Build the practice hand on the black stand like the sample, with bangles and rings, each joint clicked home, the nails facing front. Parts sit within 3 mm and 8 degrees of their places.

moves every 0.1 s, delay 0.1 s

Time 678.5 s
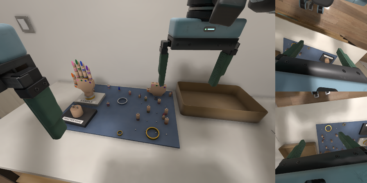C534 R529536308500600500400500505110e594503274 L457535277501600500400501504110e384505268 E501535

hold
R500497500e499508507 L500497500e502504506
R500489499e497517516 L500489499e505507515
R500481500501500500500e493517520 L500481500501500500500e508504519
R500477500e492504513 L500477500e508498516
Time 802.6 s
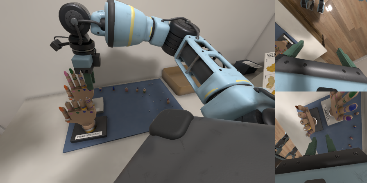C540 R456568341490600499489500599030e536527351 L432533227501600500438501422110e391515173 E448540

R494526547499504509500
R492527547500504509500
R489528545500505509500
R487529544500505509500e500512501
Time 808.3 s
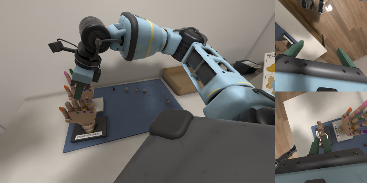C540 R447568325453588492483500599015e545533353 L432533227501600500438501422110e391515173 E448540

hold
R500502501
R499502501
R498502500
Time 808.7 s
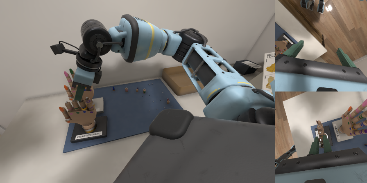C539 R447569325453588492483500599015e545534353 L432533227501600500438501422110e391515173 E448540

R498503499
R499503498
R500504498
R500507499500500499500
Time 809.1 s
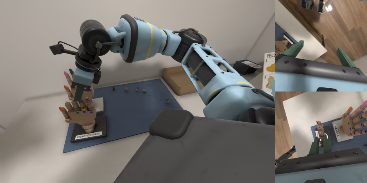C539 R447569325453588493483499599015e545534353 L432533227501600500438501422110e391515173 E448540

R499510500
R499510500
hold
hold
R498514500
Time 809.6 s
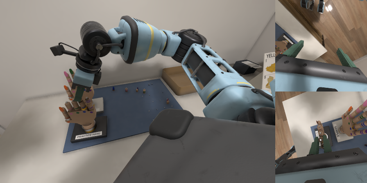C539 R447570325452588493483499599015e545534353 L432533227501600500438501422110e391515173 E448540

R497518500
R498516500
R498514500
R500508500
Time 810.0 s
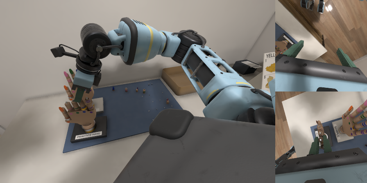C539 R446571325452587493483499599015e545535353 L432533227501600501438501422110e391515173 E448540

R501501500
R501500500
hold
hold
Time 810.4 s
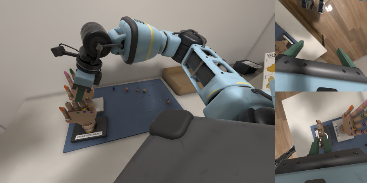C540 R447571325453588492483500599015e545535353 L432533227501600500438501422110e392515173 E448540

hold
R501500500500500500518
hold
hold
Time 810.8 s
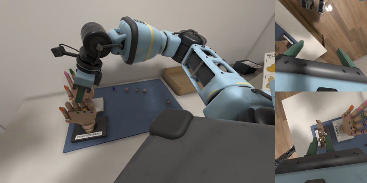C540 R447571325453588493483499599031e545535353 L432533227501600500438501422110e391515173 E448540

hold
R499497500
R499485500
R502475503e501487498
R515481516501500497500
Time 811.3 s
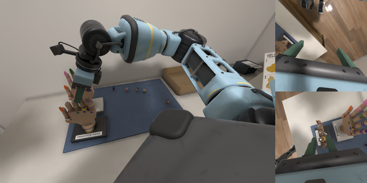C540 R447568325453588492483499599033e545534353 L432533227501600500438501422110e391515173 E448540

R529493530501500494500
R536507537501500493500
R538515540501500492500
R538520540501500492500
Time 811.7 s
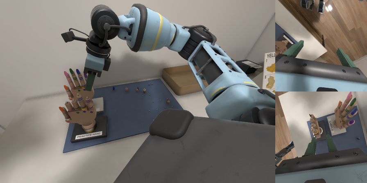C540 R458564335459591494483499599033e553533353 L432533227501600500438501422110e391515173 E448540

R537521538502500492500e528507497
R537522538502500492500e526507497
R537522538502500492500e522508496
R537524539501500492500e520508496
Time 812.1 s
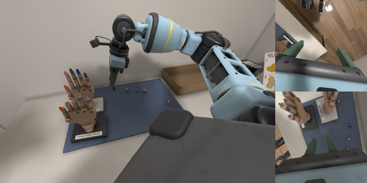C540 R474573352470595495483499598033e566537351 L432533227501600500438501422110e391515173 E448540

R536524538501500492500e518507496
R536524538502501492500e516506496
R536526536502500492500
R536528536502500492500
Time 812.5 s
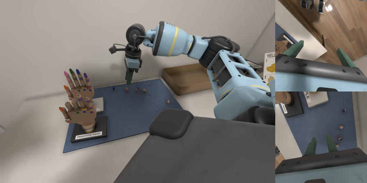C540 R491583368482598497483500599033e574540349 L432533227501600500438501422110e391515173 E448540

R534529535502500492500
R532530534502500492500
R529532530502500493500
R521530521501500494500
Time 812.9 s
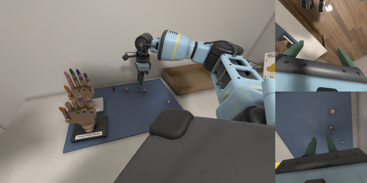C540 R506596383494600499483500598033e578543348 L432533227501600500438501422110e391515173 E448540

R513526513501500495500
R505515506
hold
R500500500
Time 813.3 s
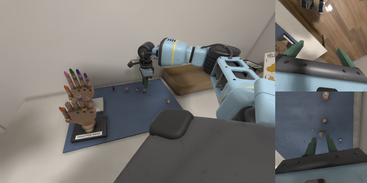C540 R513607389501600500482500598033e578546348 L432533227501600500438501422110e391515173 E448540

hold
R500502500
R500512500
R500523500
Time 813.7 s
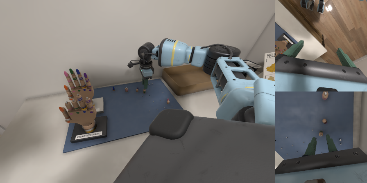C540 R513608389501600500482500598033e578546348 L432533227501600500438501422110e391515173 E448540

R499525500
R499520500
R500514500
R501510500e500498500
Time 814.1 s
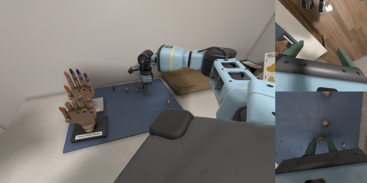C540 R513617389501600500482500598033e577548349 L432533227501600500438501422110e391515173 E448540

hold
hold
hold
R500500500500500500467
hold
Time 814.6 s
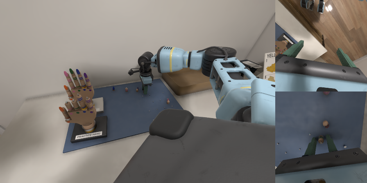C540 R513619389501600500482500598033e576547349 L432533227501600500438501422110e391515173 E448540

hold
hold
hold
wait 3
R497487497
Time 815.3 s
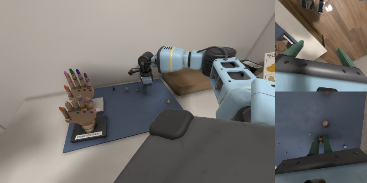C540 R513619389501600500482500598015e576547349 L432533227501600500438501422110e391515173 E448540

R493474494
R486466487
R479463479
R474462474
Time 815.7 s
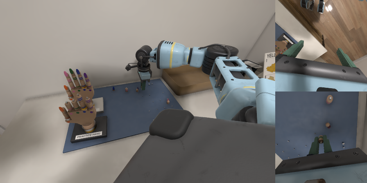C540 R509608385500600500483500598015e576546349 L432533227501600500438501422110e391515173 E448540

R472464472
R471467471
R469468471
R468469470e475486505
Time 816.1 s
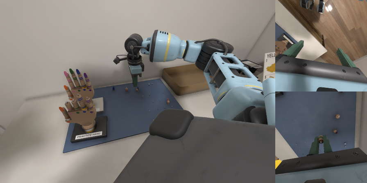C540 R496592374500600501483500598015e571542351 L432533227501600500438501422110e391515173 E448540

R468470469e473485505
R467471468e471485502
R467474468
R466474467
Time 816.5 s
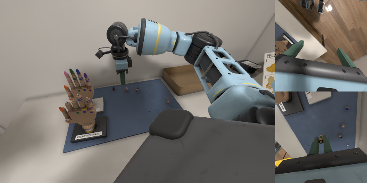C540 R481579360500600500483500598015e559536353 L432533227501600500438501422110e391515173 E448540

R466475467
R465477466
R465479466
R464481465e461484491
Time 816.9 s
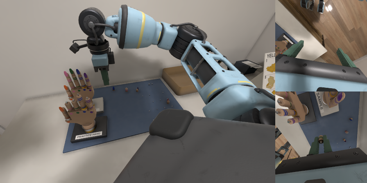C540 R466569346500600500483500598015e543531352 L432533227501600500438501422110e391515173 E448540

R464484465e460483488
R464487465
R465491466
R472498472
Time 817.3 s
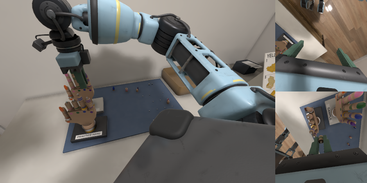C540 R450562331500600500483500599015e526524348 L432533227501600500438501422110e391515173 E448540

R480503480
R489503490
R496501497
hold
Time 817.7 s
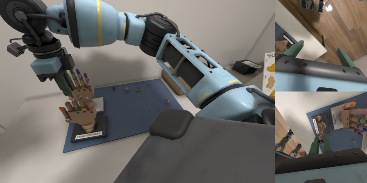C540 R442563324500600500483500598015e515523344 L432533227501600500438501422110e392515173 E448540

hold
hold
R500509500
R500517500
R500517500500500499500
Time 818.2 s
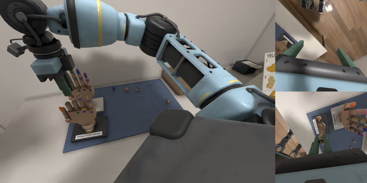C539 R442564324500600500483500598015e515524344 L432533227501600500438501422110e391515173 E448540

R500512500
R501506500
R502503501
R501502501
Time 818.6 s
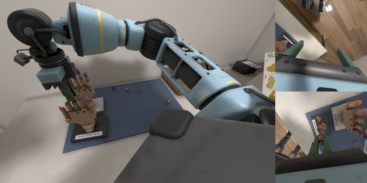C540 R442569324501600500483500598015e515526345 L432533227501600500438501422110e392515173 E448540

R499502501
R498502500
R498503499
R500503499
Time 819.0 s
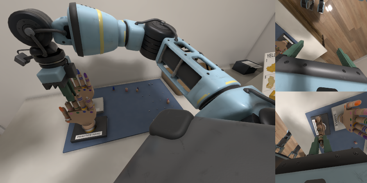C539 R442569324501600500483500598015e515526345 L432533227501600500438501422110e391515173 E448540

R501504499
R501507500
R500510501
R500510501
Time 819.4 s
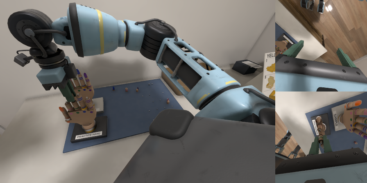C539 R442570324500600500483500598015e515526345 L432533227501600500438501422110e391515173 E448540

hold
hold
R501514501
R501519501
R501518501
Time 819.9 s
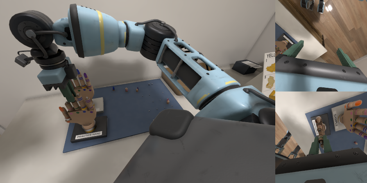C539 R442570324500600500483500598015e515527345 L432533227501600500438501422110e391515173 E448540

R500512500
R500505500
R500499500
R500497500
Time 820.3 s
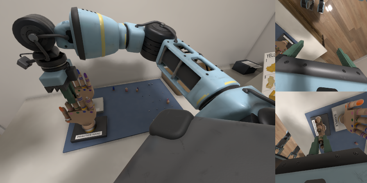C539 R442572324500600500483500598015e515528345 L432533227501600500438501422110e391515173 E448540

hold
hold
R500497500500500500518
hold
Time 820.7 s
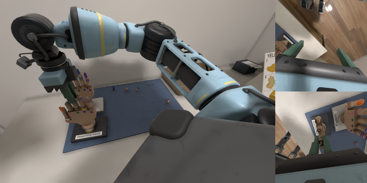C540 R442572324501600500483500598015e515528345 L432533227501600500438501422110e392515173 E448540

hold
hold
R500494500
R500481500
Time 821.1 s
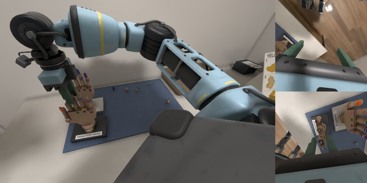C540 R442571324501600500483500598033e515527345 L432533227501600500438501422110e391515173 E448540

R507473503e507485499
R520474508
R532484515
R538500522
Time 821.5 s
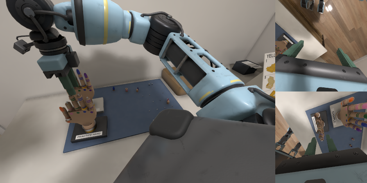C539 R448561326501600500483500598033e519523345 L432533227501600500438501422110e392515173 E448540

R539513527500501500497
R538520530
R535523532
R531524533e538514507
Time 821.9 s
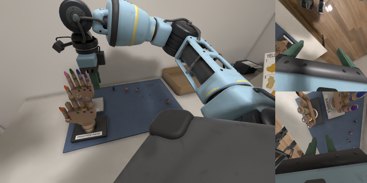C540 R465566338500600500484500599030e536527351 L432533227501600500438501422110e391515173 E448540

R527525535e532512504
R524526537e530514503
R521527538e524514502
R517527539
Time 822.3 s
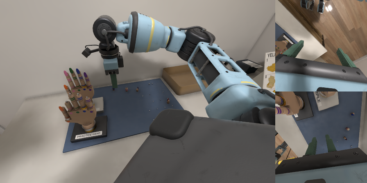C540 R477577353501600500483500599030e551533353 L432533227501600501438501422110e391515173 E448540

R515529540
R511528541
R509528542
R506529543
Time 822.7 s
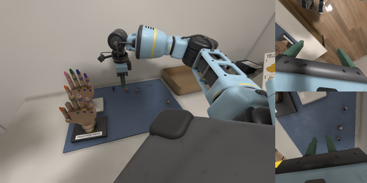C540 R483590371501600500483500599030e557539353 L432533227501600500438501422110e391515173 E448540

R502528541
R499528540
R497525534
R496522526
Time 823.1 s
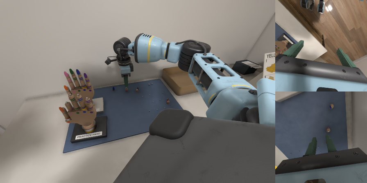C540 R485602388501600500483501599030e554544353 L432533227501600500438501422110e391515173 E448540

R496515516
hold
R499501501
hold
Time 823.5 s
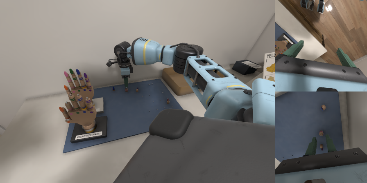C540 R484607394501600500483500599030e549546354 L432533227501600500438501422110e391515173 E448540

hold
R500512500
R500524500500500501500e500504500
R500526500e499507500
R500519501e498507500
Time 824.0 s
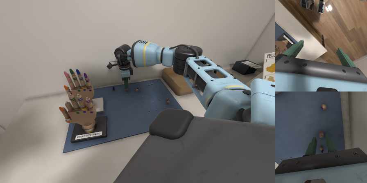C539 R484612394501600500483500599030e549547354 L432533227501600500438501422110e391515173 E448540

R500514500
R500510499
hold
hold
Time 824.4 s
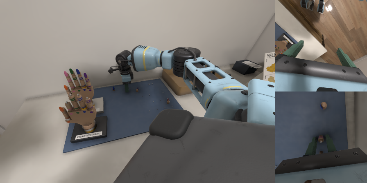C540 R484619394500600500483500599030e548550354 L432533227501600500438501422110e391515173 E448540

R499500500500500500470
hold
hold
hold
